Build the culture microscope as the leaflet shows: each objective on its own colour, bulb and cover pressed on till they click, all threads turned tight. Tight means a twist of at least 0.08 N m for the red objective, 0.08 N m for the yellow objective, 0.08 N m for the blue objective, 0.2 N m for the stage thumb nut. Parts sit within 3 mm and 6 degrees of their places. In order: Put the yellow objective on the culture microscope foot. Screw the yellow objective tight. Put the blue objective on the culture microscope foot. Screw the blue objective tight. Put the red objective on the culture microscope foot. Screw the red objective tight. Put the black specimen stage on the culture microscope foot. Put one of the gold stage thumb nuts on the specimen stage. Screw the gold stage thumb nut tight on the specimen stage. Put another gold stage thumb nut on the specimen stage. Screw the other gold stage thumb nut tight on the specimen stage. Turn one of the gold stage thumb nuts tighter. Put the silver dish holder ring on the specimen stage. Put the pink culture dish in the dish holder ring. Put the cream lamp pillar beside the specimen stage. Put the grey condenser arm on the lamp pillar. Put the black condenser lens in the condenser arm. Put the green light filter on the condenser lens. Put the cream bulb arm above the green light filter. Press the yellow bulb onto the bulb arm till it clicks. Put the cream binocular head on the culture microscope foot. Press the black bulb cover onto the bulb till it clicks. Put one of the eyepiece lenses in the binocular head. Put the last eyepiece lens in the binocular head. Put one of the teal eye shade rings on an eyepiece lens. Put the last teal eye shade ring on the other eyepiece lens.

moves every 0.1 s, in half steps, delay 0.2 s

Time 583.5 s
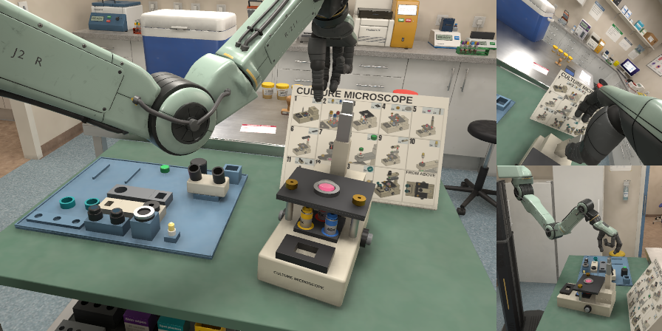C528 R538564453506600500541498591059t519518649i531595650m508595650r487548579e474553378

R400560512494494492500
R401558514494494489500
R401556514494494489500
R400558512495494491500
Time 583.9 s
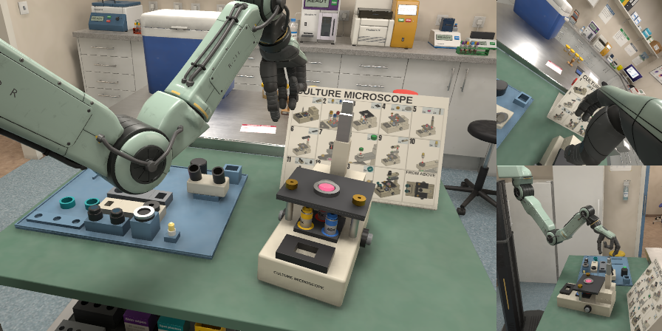C528 R516577456514599496537499593062t519515649i531597650m508597650r487548579e458569377

R402558511495494491500
R404556510494494489500
R403556513496494488500
R400558512497496490500
